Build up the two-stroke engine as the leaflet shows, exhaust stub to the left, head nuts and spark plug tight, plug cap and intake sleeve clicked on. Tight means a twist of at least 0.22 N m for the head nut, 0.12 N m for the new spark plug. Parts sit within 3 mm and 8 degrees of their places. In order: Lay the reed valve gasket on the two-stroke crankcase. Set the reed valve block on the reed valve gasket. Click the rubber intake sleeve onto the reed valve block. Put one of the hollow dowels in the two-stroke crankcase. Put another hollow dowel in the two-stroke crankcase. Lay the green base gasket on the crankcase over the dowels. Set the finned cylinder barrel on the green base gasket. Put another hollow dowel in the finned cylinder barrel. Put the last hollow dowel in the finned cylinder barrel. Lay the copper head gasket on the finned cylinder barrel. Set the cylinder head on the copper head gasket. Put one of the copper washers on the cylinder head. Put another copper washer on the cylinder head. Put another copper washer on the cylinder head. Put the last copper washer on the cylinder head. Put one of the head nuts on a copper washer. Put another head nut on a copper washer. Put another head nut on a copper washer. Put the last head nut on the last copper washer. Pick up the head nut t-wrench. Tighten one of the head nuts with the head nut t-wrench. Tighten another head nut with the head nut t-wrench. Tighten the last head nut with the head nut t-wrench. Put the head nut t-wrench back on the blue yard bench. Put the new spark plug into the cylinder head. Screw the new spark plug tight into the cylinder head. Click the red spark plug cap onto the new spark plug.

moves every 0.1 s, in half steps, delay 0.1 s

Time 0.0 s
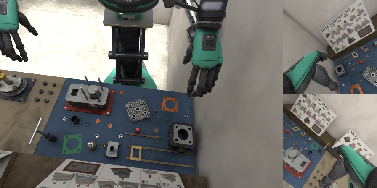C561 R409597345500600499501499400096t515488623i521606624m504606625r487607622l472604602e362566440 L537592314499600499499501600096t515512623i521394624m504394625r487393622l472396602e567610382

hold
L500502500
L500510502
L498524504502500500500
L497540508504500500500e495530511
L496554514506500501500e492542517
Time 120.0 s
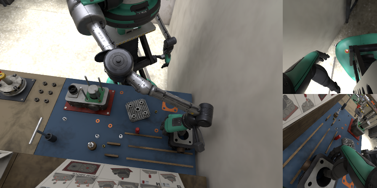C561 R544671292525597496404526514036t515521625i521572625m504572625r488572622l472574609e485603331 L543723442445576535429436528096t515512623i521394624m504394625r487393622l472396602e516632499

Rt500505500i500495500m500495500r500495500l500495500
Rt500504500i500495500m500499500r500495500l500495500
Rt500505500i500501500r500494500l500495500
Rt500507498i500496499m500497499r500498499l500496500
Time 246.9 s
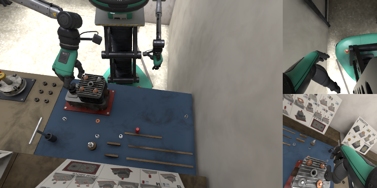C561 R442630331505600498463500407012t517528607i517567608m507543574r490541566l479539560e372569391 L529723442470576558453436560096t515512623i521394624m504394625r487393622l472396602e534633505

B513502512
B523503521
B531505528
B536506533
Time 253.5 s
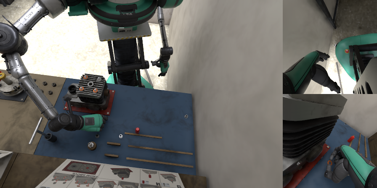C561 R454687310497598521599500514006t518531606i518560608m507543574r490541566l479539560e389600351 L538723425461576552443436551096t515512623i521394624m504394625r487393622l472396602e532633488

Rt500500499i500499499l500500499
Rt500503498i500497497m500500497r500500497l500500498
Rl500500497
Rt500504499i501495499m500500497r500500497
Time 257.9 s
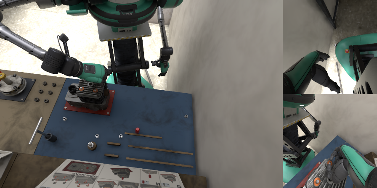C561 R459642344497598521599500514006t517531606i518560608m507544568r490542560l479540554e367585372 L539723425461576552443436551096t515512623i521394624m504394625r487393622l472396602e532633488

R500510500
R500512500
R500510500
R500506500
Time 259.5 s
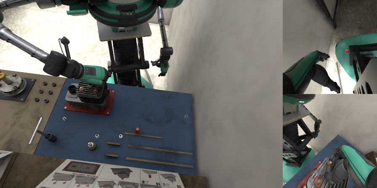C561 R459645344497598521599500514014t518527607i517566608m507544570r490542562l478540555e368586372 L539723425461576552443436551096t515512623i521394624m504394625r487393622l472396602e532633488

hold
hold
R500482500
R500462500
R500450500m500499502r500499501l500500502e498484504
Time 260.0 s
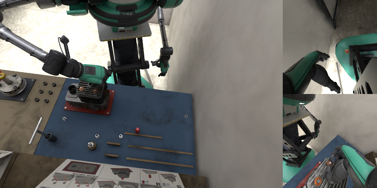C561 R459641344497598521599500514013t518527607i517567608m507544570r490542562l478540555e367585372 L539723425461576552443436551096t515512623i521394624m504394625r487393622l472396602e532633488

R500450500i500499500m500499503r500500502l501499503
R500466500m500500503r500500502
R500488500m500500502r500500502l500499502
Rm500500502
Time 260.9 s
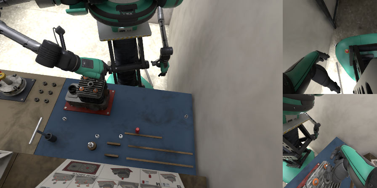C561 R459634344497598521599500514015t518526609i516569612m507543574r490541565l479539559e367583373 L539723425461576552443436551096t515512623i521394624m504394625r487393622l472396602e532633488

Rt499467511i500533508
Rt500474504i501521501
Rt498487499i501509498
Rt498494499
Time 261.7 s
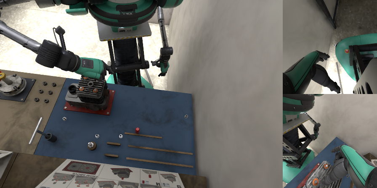C561 R459634344497598521599500514072t515487623i515606624m507543574r490540566l479539559e367583373 L539723425461576552443436551096t515512623i521394624m504394625r487393622l472396602e532633488

R502482500500502500500t500511502i500494502
R504470499502506500500t500516501i500489501
R517472494502512500500t500513500i500485501
R533484490502516500500t500510500i500488500
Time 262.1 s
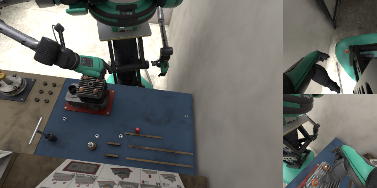C561 R460630344498598522599500511054t515501625i515596626m507543574r490540566l479539559e367582372 L539723425461576552443436551096t515512623i521394624m504394625r487393622l472396602e532633488

R554504485504520499500t500511500i500489500
R573522477504524499500t500514500i500487500
R594536472504528497500t500513500i500488500e546494437
R609544467504534497500t500510500i500488500e564492427
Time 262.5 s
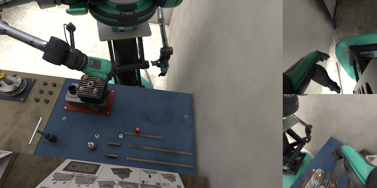C561 R473632340502597525600499495032t515515625i515580625m507543574r490540566l479539559e375582362 L539723425461576552443436551096t515512623i521394624m504394625r487393622l472396602e532633488

R615546466504536497500t500508500i500488500e574496427
R617546466504536497500t500508500i500490500e579498431
R615546466505538495500t500502499i500497499r500500499e589498437
R615546466505538495500t500506498i500493498m500500497r500500497l500500498e598498442
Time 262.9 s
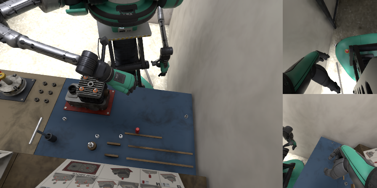C561 R498642333510596528595498470014t515526625i516567625m507543574r490540566l479539559e392581347 L539723425461576552443436551096t515512623i521394624m504394625r487393622l472396602e532633488

R617546466504538497500t500503500i500498500m499500500r500501500l500500501
R617546466504538497500t500502500r500500501l500500501
R617548466505538495500t500504499i500497499m500500498r500501498l501500499
R617548466503536494500t500499500i500501500m500500501r500500501l501500500
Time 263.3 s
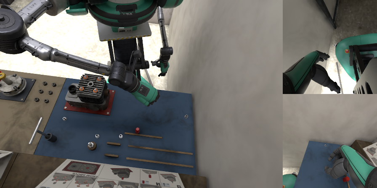C561 R523651326520594528584498446010t515529624i516565625m506543574r490540566l478539559e415583337 L539723425461576552443436551096t515512623i521394624m504394625r487393622l472396602e532633488

R617546466502536496500t500503500i500497500m501500500r500500499e615538486
R615544466504538497500t499498501i499502501m500500502r500499502e613544498
R609542467504536497500t500501500i500499500r500500501e612550508
R598540470502532496500t500498501i500502501e602548519
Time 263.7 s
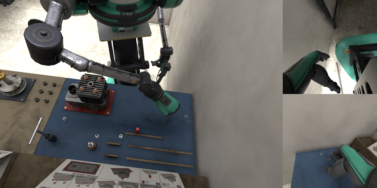C561 R548661319529592527568500426008t515530624i515563625m507543574r490540566l479539559e440592337 L539723425461576552443436551096t515512623i521394624m504394625r487393622l472396602e532633489

R577542477500528496500i500501500e584544523
R553540482500522498500
R528540489500516498500
R509534495498510498500
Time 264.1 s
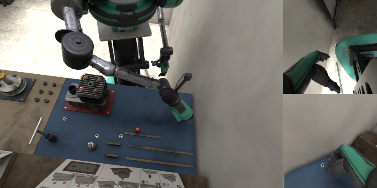C561 R563669315535591523554501416010t515529625i516564625m506543574r490540566l479539559e454600341 L539723425461576552443436551096t515512623i521394624m504394625r487393622l472396602e532633488

R500522498
R500508500500502500500
R500500500
hold
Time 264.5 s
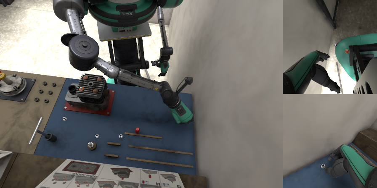C561 R563673315536591522551500414010t515528625i515564625m506543574r490540566l479539559e454602342 L539723425461576552443436551096t515512623i521394624m504394625r487393622l472396602e532633488

hold
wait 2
R507508505
R515518508
R517530510498500500500e514538516
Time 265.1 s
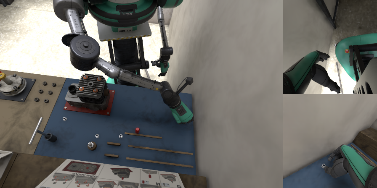C561 R565675316536591522551500414010t515528625i515564625m506543574r490540566l479539559e456603343 L539723425461576552443436551096t515512623i521394624m504394625r487393622l472396602e532633488

R515534510e510548519
R507532507e508540517
R504522502e504526513
R500514500
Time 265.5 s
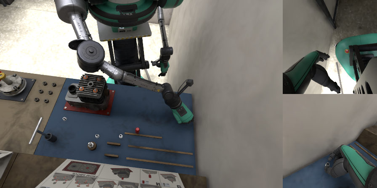C561 R567682317536591521551500414010t515528625i515564625m506543574r490540566l479539559e458611346 L539723425461576552443436551096t515512623i521394624m504394625r487393622l472396602e532633488

hold
hold
Rt500504499i500499500
Rt499506499i500496500
Rt499506500
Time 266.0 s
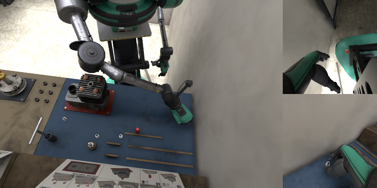C561 R566682317536591521551500414007t515531624i516563625m506543574r490540566l479539559e458612346 L539723425461576552443436551096t515512623i521394624m504394625r487393622l472396602e532633488

Ri500496500
Rt500504500i500496500
Rt500506500i500496501
Ri501496500
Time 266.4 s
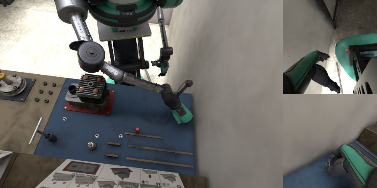C561 R566682317536591521551500414002t515534625i516559626m506543574r490540566l479539559e458612346 L539723425461576552443436551096t515512623i521394624m504394625r487393622l472396602e532633488

Rt500504499i500497499
Rt500506497i501495497m500500497r500500497l500500498
hold
Rt500508498i501494499m500500497r500500497l500500497
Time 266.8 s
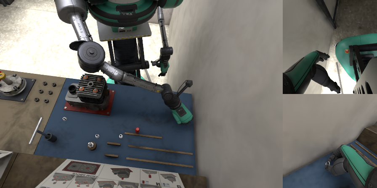C561 R566682317536591521551500414001t515535624i516558625m506544572r490540564l479539558e458612346 L539723425461576552443436551096t515512623i521394624m504394625r487393622l472396602e532633488

Rm500500497r500500497
Rm500500497l500501498
R500498500i501493498r500501498
R502486502e494504499
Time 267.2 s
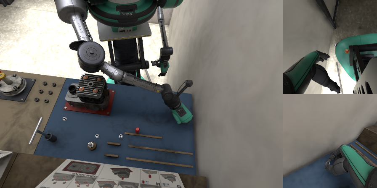C561 R566682317536591521551500414000t515536625i516558626m506544569r490541561l479540555e458612346 L539723425461576552443436551096t515512623i521394624m504394625r487393622l472396602e532633488

R499474506e486506498
R496472520
R492476535
R488482551
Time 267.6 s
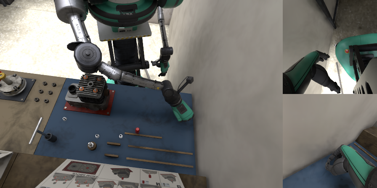C561 R566677321536591521551499414000t515535625i516558626m506544569r490541561l479540555e454612345 L539723425461576552443436551096t515512623i521394624m504394625r487393622l472396602e532633488

R487486557
R490490549
R494494533
R496498518
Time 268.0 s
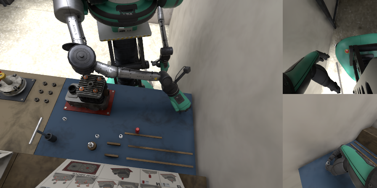C561 R563675331536591521551499414000t515535625i516558626m506544569r490541561l479540555e449614344 L539723425461576552443436551096t515512623i521394624m504394625r487393622l472396602e532633488

hold
hold
hold
B498498500
B492494500
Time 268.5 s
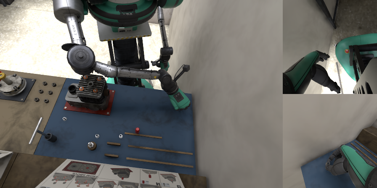C561 R563675332536591521551500414000t515535625i516558626m506544569r490541561l479540555e449614345 L539723425461576552443436551096t515512623i521394624m504394625r487393622l472396602e532633489

B484487500
Rt502507498 B475480501
B468475501
R496494503 B463471501
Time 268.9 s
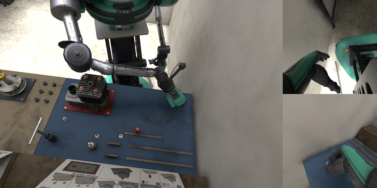C561 R556675338536591521551500414000t515535625i516558626m506544569r490541561l479540555e439614352 L531723431461576552443435551096t515512623i521394624m504394625r487393622l472396602e522633497

B460468500
B459467501
B460468501
B462470501
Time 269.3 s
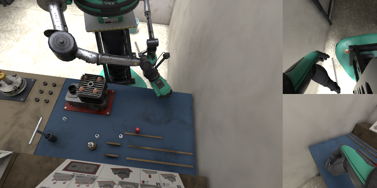C561 R539675352536591521551500414000t516535625i516558626m506544569r490541561l479540555e423614366 L514723445461576552443436551096t515512623i521394624m504394625r487393622l472396602e505633510

B467474500
B473479500
B481485500
B490492500
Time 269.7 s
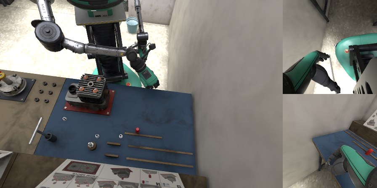C561 R525674363536591521551499414000t516535625i516558626m506544569r490541561l479540555e411614375 L500723456461576552443436551096t515512623i521394624m504394625r487393622l472396602e494633520

hold
hold
hold
hold
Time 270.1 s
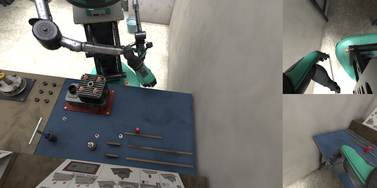C561 R525675363536591521551500414000t516535625i516558626m506544569r490541561l479540555e410614376 L499723457461576552443436551096t515512623i521394624m504394625r487393622l472396602e493633520

hold
hold
hold
R500498500t500506499
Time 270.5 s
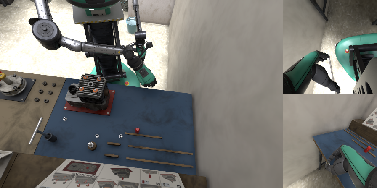C561 R524675363536591521551500414000t516535625i516558626m506544569r490541561l479540555e410614376 L499723457461576552443436551096t515512623i521394624m504394625r487393622l472396602e493633520

R498482500
R494464497500498500500
R481454490500494500500
R464450481500492500500
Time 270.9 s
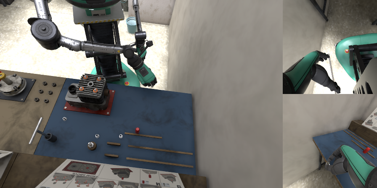C561 R524670363536591522552499415001t515535625i516558626m506544569r490541561l479540555e408611374 L499723457461576552443436551096t515512623i521394624m504394625r487393622l472396602e493633520

R441448468498490498500e435462476
R421448458498486498500e414456477
R405446452500484498500e404454482
R400442449500484498500e400454492
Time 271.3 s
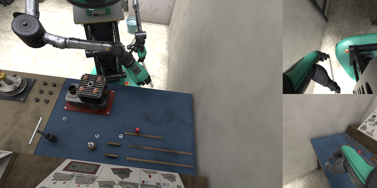C561 R510659356535591523559498419001t515535625i516558626m506544569r490541561l479540555e391603369 L499723457461576552443436551096t515512623i521394624m504394625r487393622l472396602e493633520

R398442447500484498500t501508498i501492498m500500499l500500499e401454500
R398442447500484498500t501509497i501492497r499500499e406456508
R398444447500482498500m500500498
R400440447498482498500r500501499
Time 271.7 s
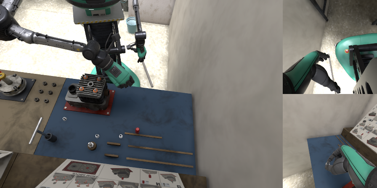C561 R488647345534590526568496426000t515535625i516558626m506544568r490541560l478540554e371594371 L499723457461576552443436551096t515512623i521394624m504394625r487393622l472396602e493633520

R400442447500484498500
R402444447500484500500
R415452453500486500500
R430462463500488498500
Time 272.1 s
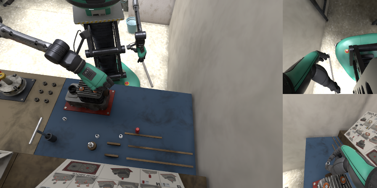C561 R467634334532590529575494435000t515536625i516558626m507544567r490542559l478540554e358592375 L499723457461576552443436551096t515512623i521394624m504394625r487393622l472396602e493633520

R447482473500490498500
R464500481500492500500t500507498i501493498e489500507
R481518490t500506498
R495524495500498500500m500500501
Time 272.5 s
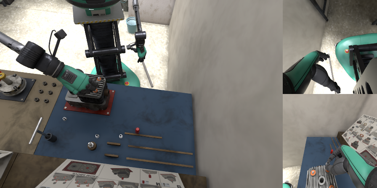C561 R457632329531590531579494440000t515535625i516558626m507544567r490542559l478540554e355592377 L499723457461576552443436551096t515512623i521394624m504394625r487393622l472396602e493633520

R500520500r500499501
R500506500
hold
hold
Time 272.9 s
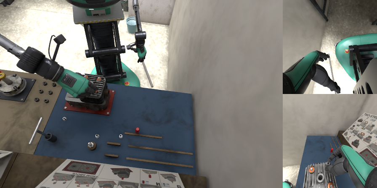C561 R457635328530590531580494440001t515535625i516558626m507544568r490541560l478540554e355593377 L499723457461576552443436551096t515512623i521394624m504394625r487393622l472396602e493633520

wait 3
R498502500502500500500
R496506498
R498510498502500500500
R500508500
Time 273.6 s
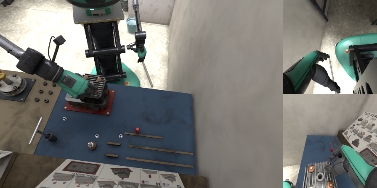C561 R456636328530590532580495440001t515535625i516558626m507544568r490541560l478540554e355594377 L499723457461576552443436551096t515512623i521394624m504394625r487393622l472396602e493633520

R502508500
R502508498
R500508500
R500508500
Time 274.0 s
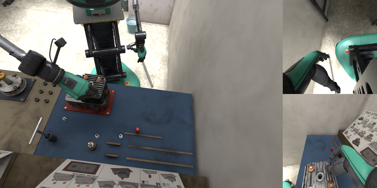C561 R457638328530590532580495440001t515535625i516558626m507544568r490541560l478540554e355595377 L499723457461576552443436551096t515512623i521394624m504394625r487393622l472396602e493633520

R500506500
hold
hold
R498500500500512502500
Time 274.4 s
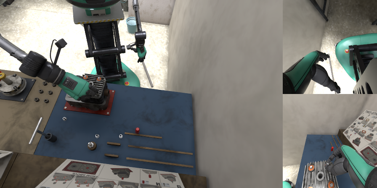C561 R457639328530590532580495440001t515535625i516557626m507544568r490541560l478540554e355595377 L499723457461576552443436551096t515512623i521394624m504394625r487393622l472396602e493633520

R498500502500528502500
R496500503500544500500
R496502503500556500500
R497502506500564500500e478494513
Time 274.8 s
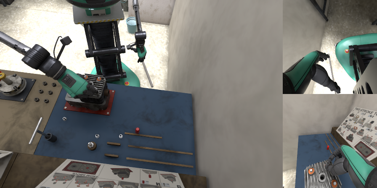C561 R456639328538590522559495419001t515535625i516558626m507544568r490541560l478540554e350591380 L499723457461576552443436551096t515512623i521394624m504394625r487393622l472396602e493633520

R497502506500566500500e489520511
R499502506500572500500
R499502506500582502500t501507499
R501500506498588500500i501492498
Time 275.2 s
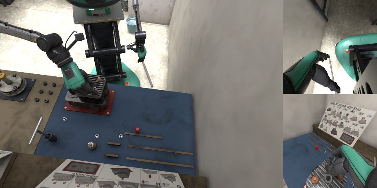C561 R456639329544590500510495401001t515535625i516558626m507544568r490541560l478540554e351595380 L499723457461576552443436551096t515512623i521394624m504394625r487393622l472396602e493633520

R501500506498580500500t501508498r500501499
R501502504500566500500m500500499
R502502502500550502500
R502502502500536502500t502506499i501495499
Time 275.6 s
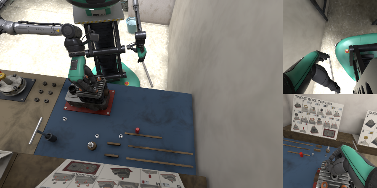C561 R456639329540589479462494407001t514535625i516557626m507544567r490542560l478540554e362600375 L499723457461576552443436551096t515512623i521394624m504394625r487393622l472396602e493633520

R500502500502518502500t501502500i500499500m500500501
R500502500502506502500t501500500i500501500m500500501
Rt501499500i500502500
Rt500498500i499502500
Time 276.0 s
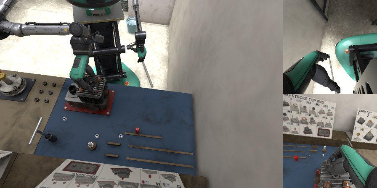C561 R456639329537590475455494411003t515533625i516559626m507544568r490542559l478540554e365601374 L499723457461576552443436551096t515512623i521394624m504394625r487393622l472396602e493633520

Rt500498500i499503500
R500500500t500494499i499506499m500500502r500499502l500500501
Rt500495499r500498503l500500502
Rt501497499m500500502r500499505
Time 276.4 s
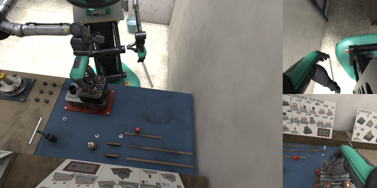C561 R456639329537590476455494411010t515528625i515564625m507544569r490541561l478540555e365601374 L499723457461576552443436551096t515512623i521394624m504394625r487393622l472396602e493633520

Rm500500502l500500502
Rt500501500m500500502r500500502
Rt500501500m500500502r500500502l500500502
Rm499500502
Rm499500502l501499502
Ri500499500
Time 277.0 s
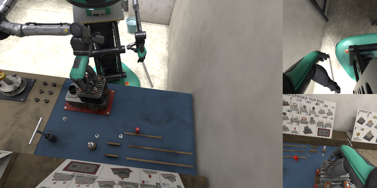C561 R456639329537590476455494411011t515529624i515566625m506544573r490540566l479540559e365601374 L499723457461576552443436551096t515512623i521394624m504394625r487393622l472396602e493633520

R500494500m500500501
R500478500m500500501
R498464500502498500500e499478496
R492460497502494502500
R481468492501492504500
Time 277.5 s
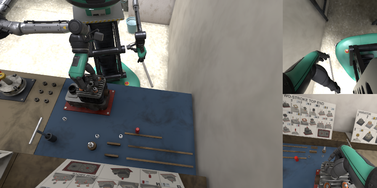C561 R456634329537590477456495410011t515529624i515565625m506543574r490540566l479539559e364597373 L499723457461576552443436551096t515512623i521394624m504394625r487393622l472396602e493633520

R462490483503490506500
R441510474505484507500
R418524465505480509500
R400532459507476511500e419488550
